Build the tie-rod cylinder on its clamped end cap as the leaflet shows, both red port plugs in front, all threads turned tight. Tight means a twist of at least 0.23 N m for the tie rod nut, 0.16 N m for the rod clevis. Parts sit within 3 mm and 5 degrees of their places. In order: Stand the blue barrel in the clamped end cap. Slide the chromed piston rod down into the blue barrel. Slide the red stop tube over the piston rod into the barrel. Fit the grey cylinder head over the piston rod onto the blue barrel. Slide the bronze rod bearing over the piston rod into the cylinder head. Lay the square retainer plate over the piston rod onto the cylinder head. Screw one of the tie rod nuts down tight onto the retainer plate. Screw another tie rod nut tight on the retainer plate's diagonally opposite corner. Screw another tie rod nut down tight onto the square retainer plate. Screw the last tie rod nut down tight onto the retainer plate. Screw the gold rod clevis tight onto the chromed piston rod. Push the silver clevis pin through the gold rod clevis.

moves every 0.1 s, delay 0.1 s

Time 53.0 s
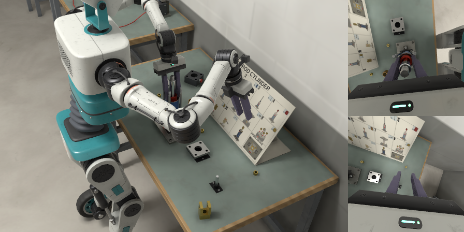C541 R564745534534594502559481422036e506699468 L497773596510598482412500453041e459688674

hold
hold
hold
hold
hold
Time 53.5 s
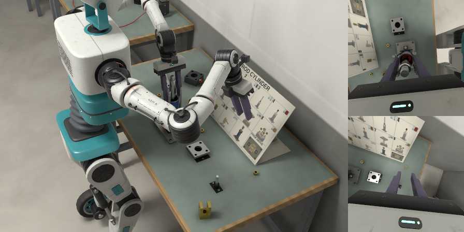C541 R564745534534594502559481422036e506699468 L497773596510598482412500453052e459688674

L500491500
L500480500
L500470500
L500466500
L500464500
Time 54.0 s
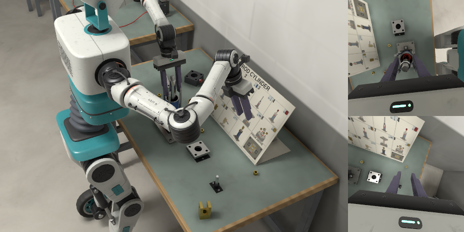C541 R564745534534594502559481422036e506699468 L497765596510598482412500453052e457684674

L500464500
L500465500e494482498
L500467500500500500540e494483498
L500473501500500500540e495487499
L501480504500500501540
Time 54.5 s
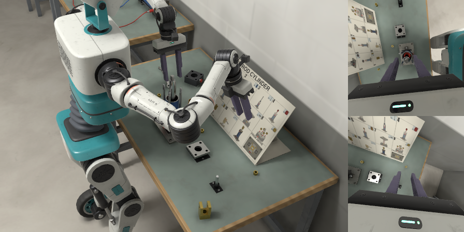C541 R564745534534594502559481422036e506699468 L497746596510598482412500453052e454675674

L505487514501499500540
L509493526501498499525
L513501539502496498500
L516507547504495496500
L517512550505494494500
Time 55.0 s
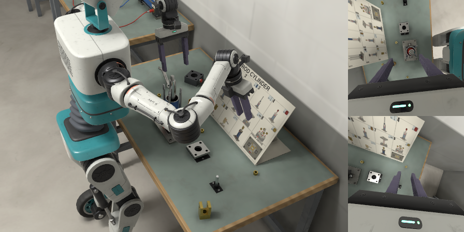C541 R564745534534594502559481422036e506698468 L500740607512598484413502450096e449674680

L517517550506493492500
L518520549507492491500
L517521548507491491500
L517523547506491492500e485507514
L516526546505491494500
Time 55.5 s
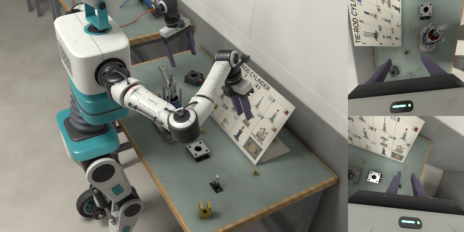C541 R564745534534594503559481422036e506698468 L509749634527596497423520440104e439678690

L515527544503491496500
L513529543502492499500
L512531541500492502500
L511533540498492505500
L510535539497492508500
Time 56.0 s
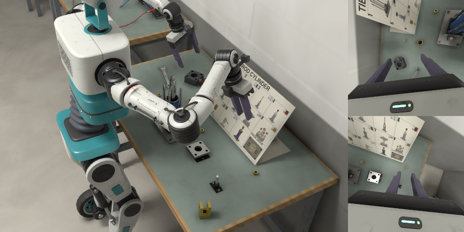C541 R564745534534594502559481422036e506698468 L517765658531595506434526430104e435686696

L508536537496493510500
L508537535496493511500
L508538534497493511500
L508539532497494511500
L507539530498495509500
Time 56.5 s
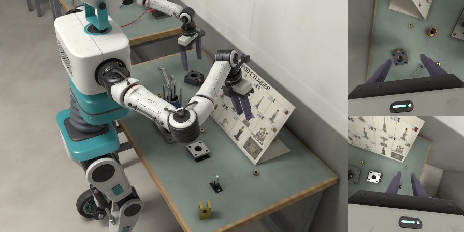C541 R564745534534594502559481422036e506698468 L521785679511599502441508420104e443699692

L506538525499496506500
L505534519500497503500
L504526511501498501500
L502517504
L501508501
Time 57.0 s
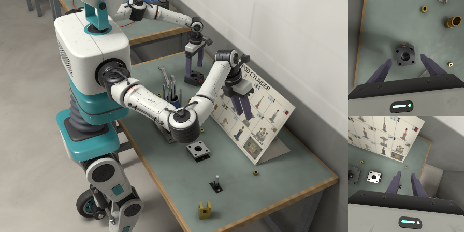C541 R564745534534594502559481422036e506698468 L524804690499600499446499416104e453714682

hold
L501500500
hold
hold
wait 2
L500507500
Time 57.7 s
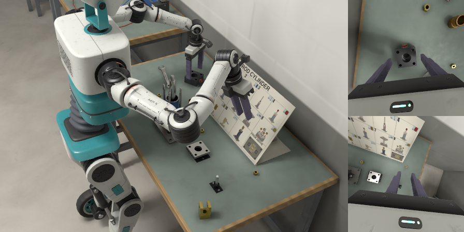C541 R564745534534594502559481422036e506698468 L524806691500600500446500416104e453715681

L500514500501499500500
L499517499
L500515500
L500512500
L500509500
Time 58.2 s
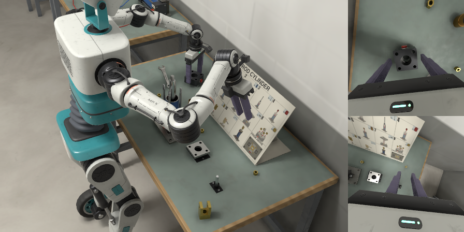C541 R564745534534594502559481422036e506698468 L524813690500600500447500415104e455719679

hold
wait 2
L500500500500500500460
L500500500500500500460
L500500500500500500460
hold
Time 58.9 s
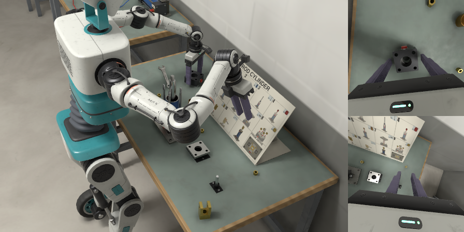C541 R564745534534594502559481422036e506698468 L524815691500600500447500415104e455720678

L500500500500500500460
L500500500500500500460
L500500500500500500490
L500500500500500500490
L500500500500500500490
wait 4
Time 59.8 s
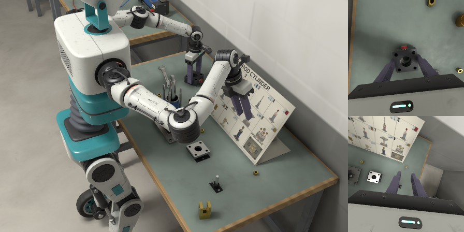C541 R564745534534594502559481422036e506698468 L524815690500600501447501415076e455720678

L500492500
L500482499500501500500
L500466496500505500500
L499454490500509499500
L496445482500514499500e488462519
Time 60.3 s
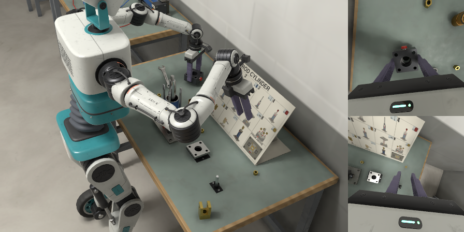C541 R564745534534594502559481422036e506699468 L524809690499600501444500417076e453716681

L493445476500518500500
L492447471499521500500
L491451468499523501500
L491452467499526500500
L490453465500527500500
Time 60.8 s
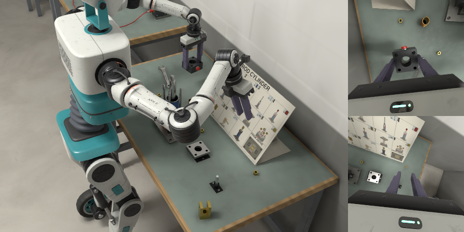C541 R564745534534594502559481422036e506698468 L520783677500600501419500441076e448699688

L489454464500529500500
L489456462499530500500
L489458461499531500500
L488459459500531500500e504479491
L488460458500531500500e505479489
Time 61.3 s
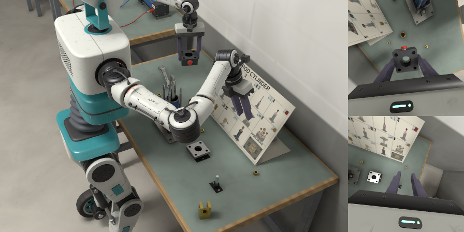C541 R564745534534594502559481422036e506698468 L514761657500600500400500493076e446688688

L487462457499531500500e506482488
L487464457499531500500e508484486
L487466455500530500500e509484484
L486468453500528500500e511485481
L485471453500526500500e511486479
